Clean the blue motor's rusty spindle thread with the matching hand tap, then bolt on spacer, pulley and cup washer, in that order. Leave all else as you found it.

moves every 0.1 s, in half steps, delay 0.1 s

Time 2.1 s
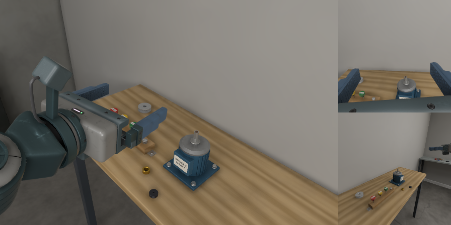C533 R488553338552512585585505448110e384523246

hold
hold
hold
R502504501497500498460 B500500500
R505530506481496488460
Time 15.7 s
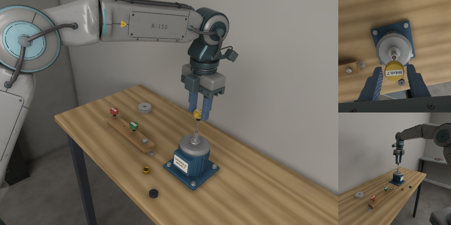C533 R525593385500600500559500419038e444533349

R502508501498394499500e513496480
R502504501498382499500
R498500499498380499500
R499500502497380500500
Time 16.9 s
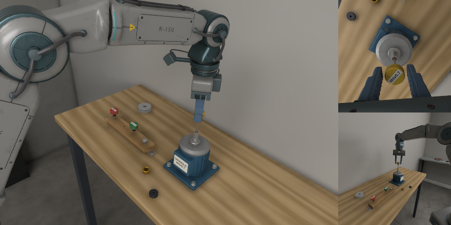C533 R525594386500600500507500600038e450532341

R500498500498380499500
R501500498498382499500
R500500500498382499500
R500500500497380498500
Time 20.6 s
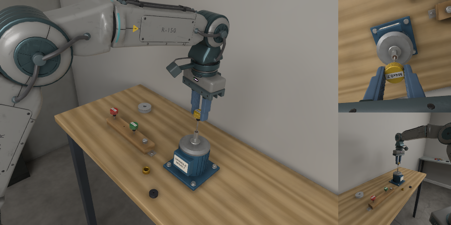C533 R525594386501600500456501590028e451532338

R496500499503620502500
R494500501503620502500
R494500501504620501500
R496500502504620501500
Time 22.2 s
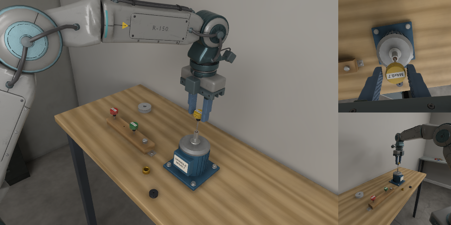C533 R525594386500600500570500428038e445533349

R500500500498380499500
R500500500497380500500
R500498500497382500500e513500480
R500498500498382499500
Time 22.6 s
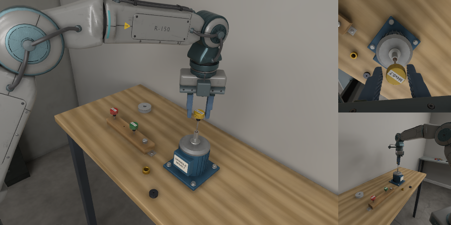C533 R525594386500600500600500507038e447532346

R500498500498380499500
R500500500498380499500
R500502500497382500500
R498500499497382500500
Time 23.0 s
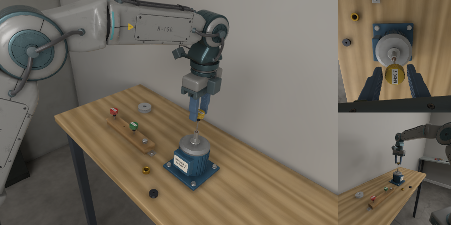C533 R525594386500600500558500582038e449532342

R500500500498380499500
R500500500498380499500
R498500499498380499500
R500500500498382499500
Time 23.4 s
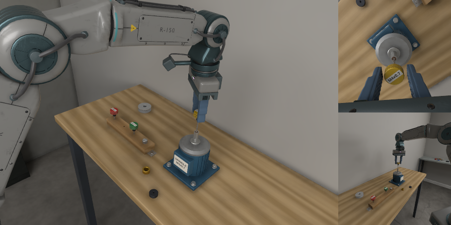C533 R525594386500600500474500597038e450532339

R500500500498382499500e512500481
R500500500497380498500
R501500498497380498500
R500500500498382499500
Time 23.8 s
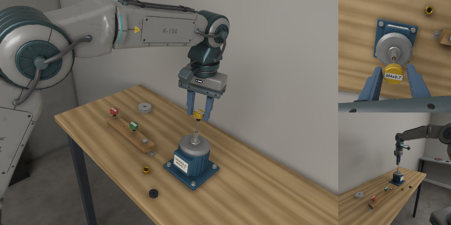C533 R525594385500600500409500541038e452531336

R500500500498382499500
R500500500498380499500
R498500499497380498500
R500500500498382499500e514504481
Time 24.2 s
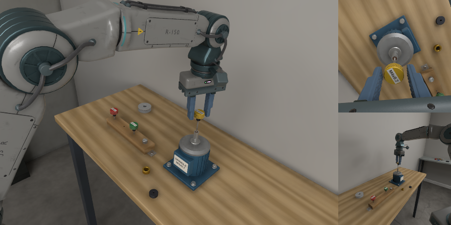C533 R525594385500600500410500456038e454532333

R500500500498382499500
R501500498498380499500
R498500499498380499500
R500500500500382497500
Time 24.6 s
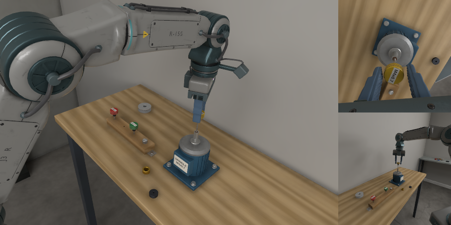C533 R525594385500600500477500403038e457533330

R500500500500390497462
R500500500498430499500
R500500500500474500500
R500500500500496500500
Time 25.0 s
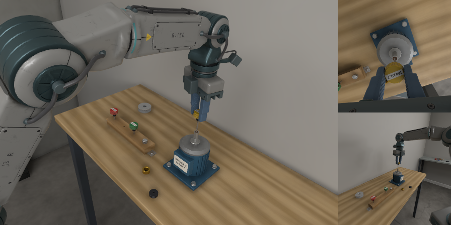C533 R525594385500600500548500413028e459533327

hold
hold
R500500500500548500500
R500500500502598501500
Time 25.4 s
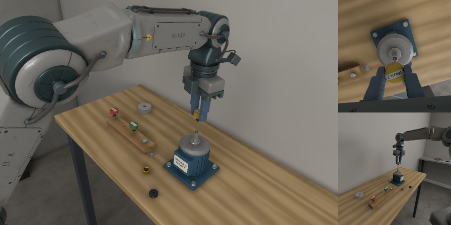C533 R525594385500600500547500412028e459533327

R500500500502618501500
R500500500503620502500e492498511
R500500500503620502500
R500500500503620502500
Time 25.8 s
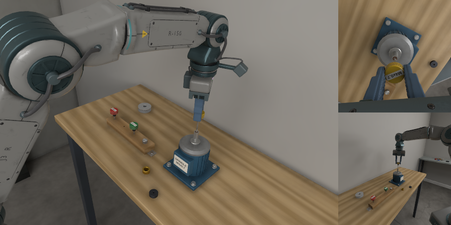C533 R525594386500600500464500407028e457533330

R500500497504620501500
R500500497504620501500
R500500497503620502500
R498500496502620501500
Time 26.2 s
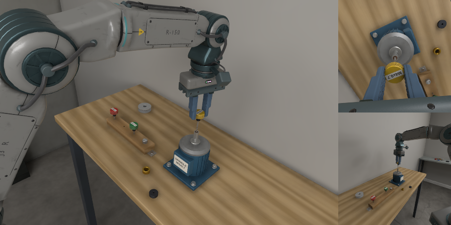C533 R525594386500600500405500469028e455532333

R498500496502620501500
R497500498502620501500
R495500496502620501500e492498507
R495500496503620502500
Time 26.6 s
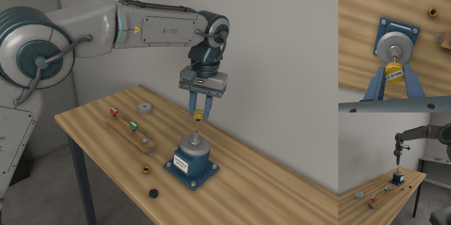C533 R525594386501600500416501553028e452532337

R495500496503620502500
R494500498502620504500
R494500498503620502500
R496500499503620502500
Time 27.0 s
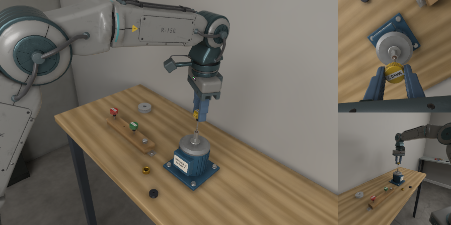C533 R525594385501600500488500599028e451532339

R496500499503620502500
R494500501503620502500
R494500501504620501500
R496500502504620501500
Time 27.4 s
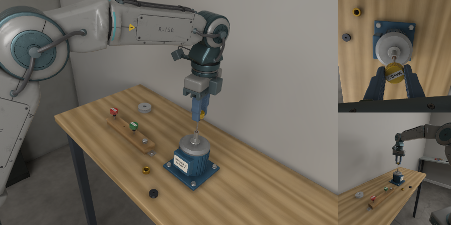C533 R525594385500600499569501572028e449532343

R496500502504620501500e492498507
R496498502504620501500
R498498503506620499500
R498498503504620498500
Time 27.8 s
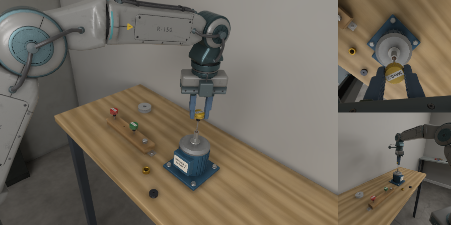C533 R525594385499600499600500492028e447532345

R498498503503620500500
R498498503503612500500
R499498502503570500500
R499498502503518500510
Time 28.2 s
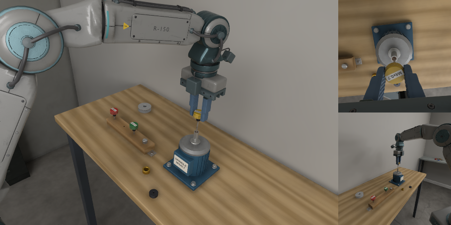C533 R525594385500600500562500422028e445533349

R499498502500456500500
R499500502500408500500
R500500500498384499500
R501500498498380499500
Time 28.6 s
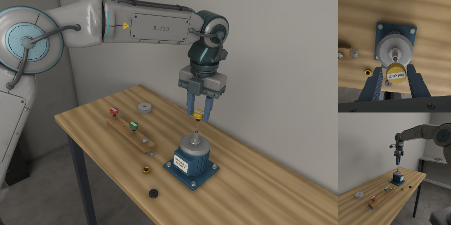C533 R525594386500600500588500453038e445532348

R500500500498380499500
R500500500497382500500e513498480
R500500500497382500500
R500500500498380499500
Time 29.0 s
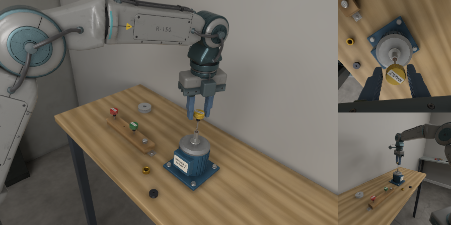C533 R525594386500600500592500539038e447532345

R500500500498380499500
R498498499498382499500
R500500500498382499500
R500500500498380499500
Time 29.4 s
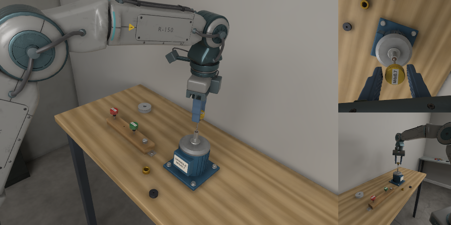C533 R525594385500600500529500596038e449531341

R500500500497380500500
R500500500497382498500
R500502500498382499500
R498500499498380499500e514502481
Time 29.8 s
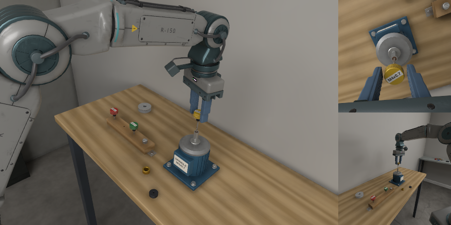C533 R525594386500600500444500583038e451531339

R500500500498380499500
R500500500497380498500
R500500500497382498500
R500500500498382499500
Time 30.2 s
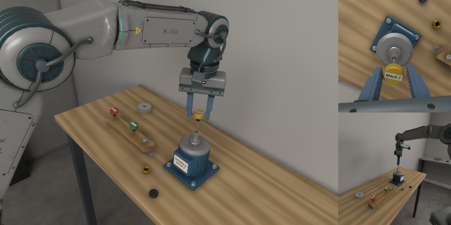C533 R525594386500600500400500509038e453532335

R500500500498380499500
R500498500498380499500
R500498500498382499500
R501500498497382498500
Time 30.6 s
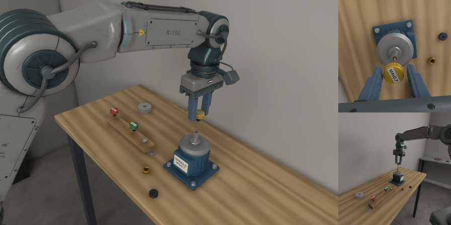C533 R525594386500600500430500429038e455532332

R498500499497380498500e514504481
R498500499498380499500
R501500498498382499500
R500500500498390499462
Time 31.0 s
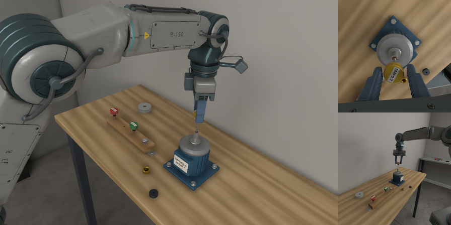C533 R525594385500600500510500401038e458533329

R499500502500430500500
R500500500500474500500
hold
hold
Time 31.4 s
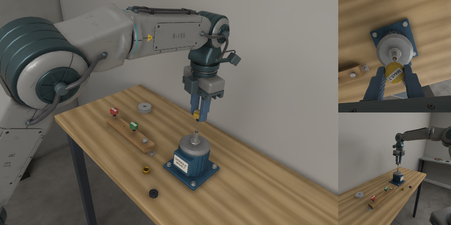C533 R525594385500600500550500414028e460534327

hold
R500500500502548501500
R500500500502598501500
R500500500502618501500
R500500500503620502500
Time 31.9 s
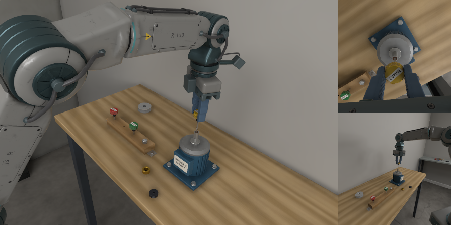C533 R525594385500600500518500402028e458533329

R500500500503620502500
R500500500504620501500
R500500497503620500500e490496507
R500500497504620501500
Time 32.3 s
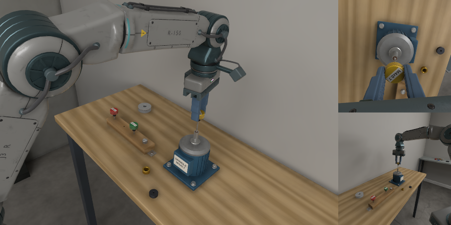C533 R525594386500600500435500424028e455532332

R500500497503620502500
R498500496502620501500
R498500496502620501500
R497500498502620501500
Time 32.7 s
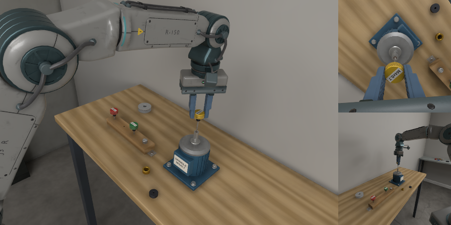C533 R525594386500600500400500501028e454532335

R497500498502620501500
R495500496503620502500
R495500496503620502500
R494500498502620504500e496500509
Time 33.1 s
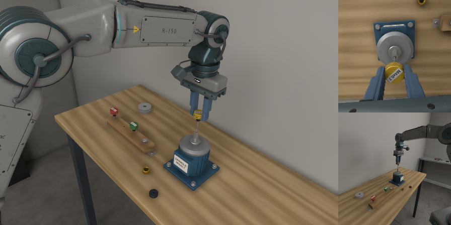C533 R525594386501600500438500578028e451532338

R496500499502620504500
R496500499503620502500
R496500499503620502500
R494500501503620502500
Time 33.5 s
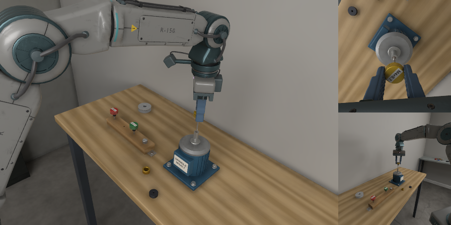C533 R525594385501600499521500598028e450532341

R494500501504620501500
R496500502504620501500
R496500502504620501500
R496500502504620501500
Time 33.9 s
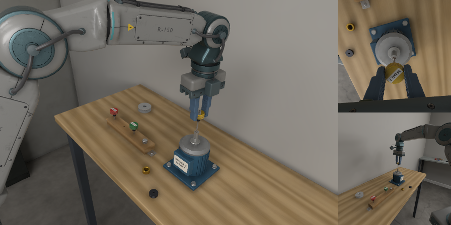C533 R525594385500600499589500546028e448532344

R498500503503620500500e491500508
R498500503503618500500
R498500503503618500500
R498500503503612500500
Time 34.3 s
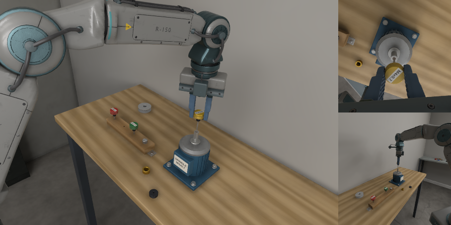C533 R525594385500600500592500461028e446532347

R499500502503572500500
R499500502503520500510
R499500502500456500500
R499500502498406499500
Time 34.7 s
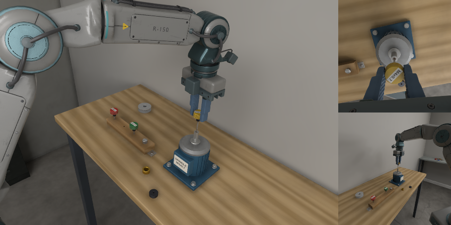C533 R525594385500600500560500420037e445533349

R500500500498384499500
R501500498498382499500
R501498498497382500500
R500498500497380500500
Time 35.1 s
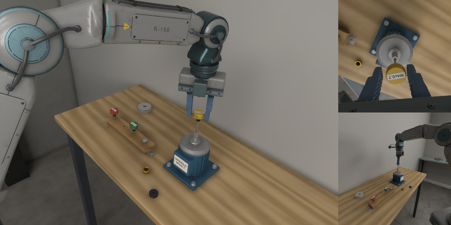C533 R525594386500600500599500485038e446532346

R500500500498380499500
R500500500498380499500e511496478
R498500499498382499500
R500500500498382499500
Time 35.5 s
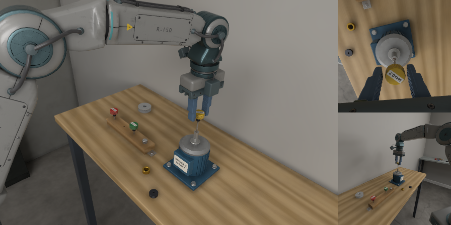C533 R525594386500600500574500567038e448532343

R499500502497380500500
R500500500497380500500
R501500498498382499500
R500500500498382499500
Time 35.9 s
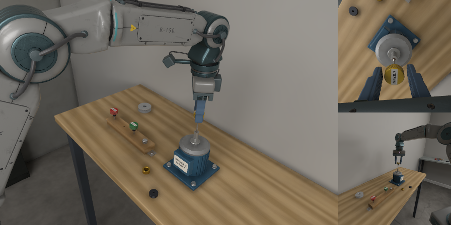C533 R525594386500600500496500600038e450531340

R499500502498380499500
R500500500498380499500
R500500497497380498500
R498500499497382498500e512502481
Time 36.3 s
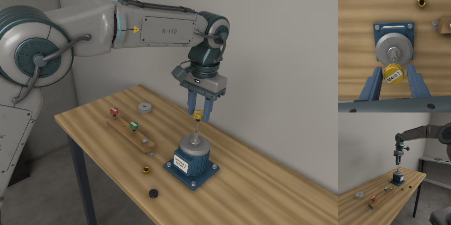C533 R525594386500600500420499560038e452531337

R500500500498382499500
R501500498498380499500
R500500500498380499500
R499500502498382499500
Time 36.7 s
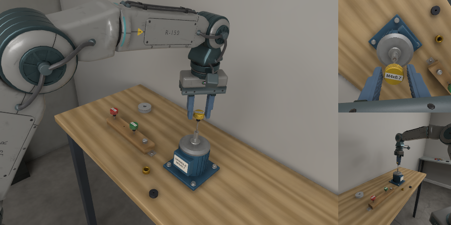C533 R525594385500600500403500476038e454532333

R500500500498382499500
R500498500498380499500
R500500500498380499500
R500500500500382497500
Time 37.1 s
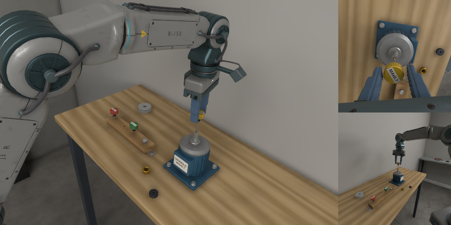C533 R525594385500600500457500410038e456532331

R498500499500382497500e514504478
R498500499497388498462
R501500498498430499500
R502500501500474500500
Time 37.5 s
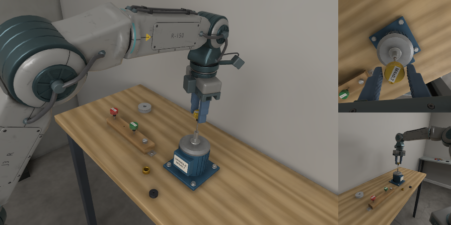C533 R525595385500600500540500408030e459533327

hold
hold
hold
R500500500502550501500
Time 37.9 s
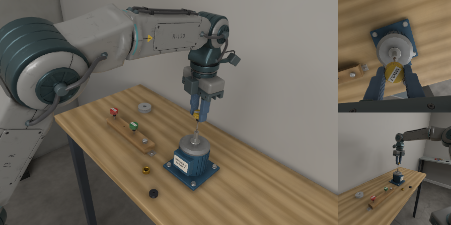C533 R525595385500600500551500414028e460534327

R502500501502598501500
R502500501502618501500
R500500500503620502500
R500500500504622501500
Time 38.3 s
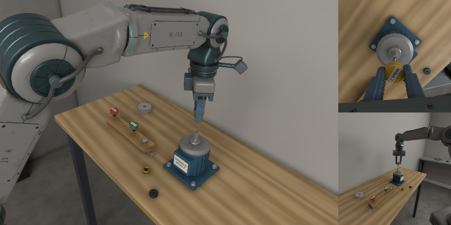C533 R525595386500600499486499401028e458533329

R501500498504620501500
R501500498504620501500
R500500497503620502500
R500500497502620501500e491496508
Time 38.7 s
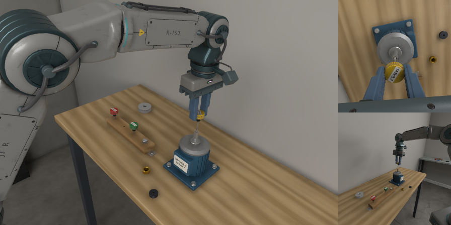C533 R525595386500600500414500448028e455532333

R498500496502620501500
R498500496502620501500
R498500496502622501500
R496500495503622502500
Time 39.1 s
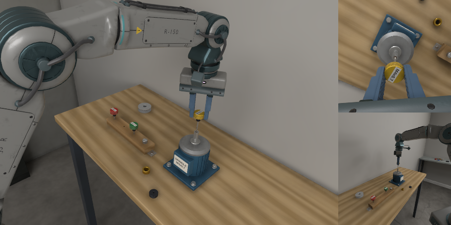C533 R525595386501600500406500533028e453532335

R495500496503620502500
R495500496502620504500
R494500498502620504500
R494500498503620502500
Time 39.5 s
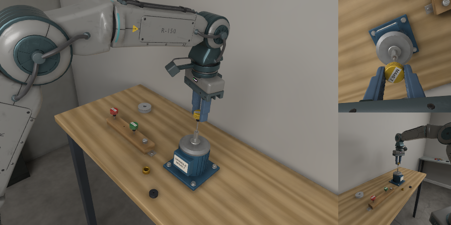C533 R526595386501600500467500594028e451531339

R494500498503620502500e494500508
R493500500503620502500
R494500501505620504500
R494500501506620502500
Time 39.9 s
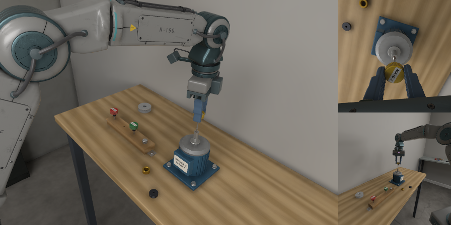C533 R525595385500600499552501586028e449532342

R496498502504620501500
R496498502503620500500
R495498504503620500500
R498498503504620501500
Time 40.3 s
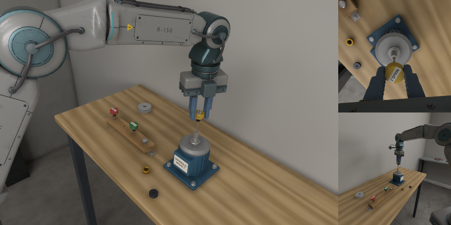C533 R525595385500600499599500514028e447532345

R498498503506618499500e491500508
R499498504504618498500
R499498504503612500500
R499498504503572500500
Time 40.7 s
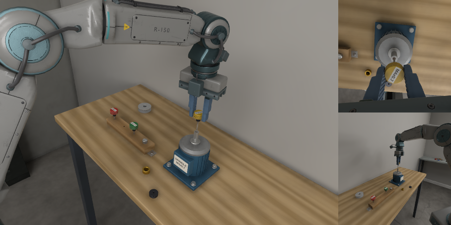C533 R525595385500600500575500434028e446533348

R500498503501518498510
R500498503500456500500
R499500502500408500500
R500500500500384500500
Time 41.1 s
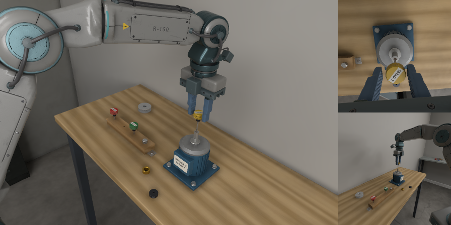C533 R525594386500600500576500435038e445533349

R500500500498380499500
R500500500498380499500
R498500499498382499500
R498500499498382499500e511496478
